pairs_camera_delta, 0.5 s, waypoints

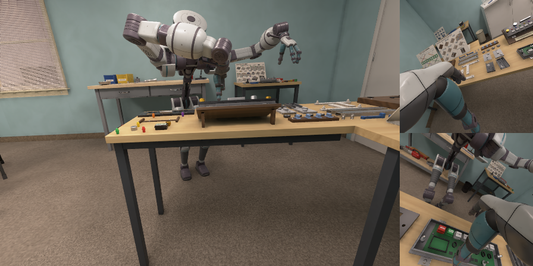R 112 -213 1010, 7 93 36, 17 -37 91, 82, tips 22 -12 152, 22 126 154, 8 54 93. L 596 -489 1229, 5 95 31, -30 -28 91, 119, tips 22 14 152, 30 -130 154, 6 -130 154. Base. Camera 969, -5 -95 -31

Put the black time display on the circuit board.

R: position x=-56 y=-4 z=-63 rotation rx=-4.7 ry=-13.8 rz=-4.0 grip=-29 thumb thumb_x=+0 thumb_y=+24 thumb_z=+1 index index_x=+0 index_y=-13 index_z=+0 middle middle_x=+0 middle_y=+0 middle_z=+0 | L: position x=+0 y=+0 z=+0 | base forward=+0 left=-1 turn_left=+0.0
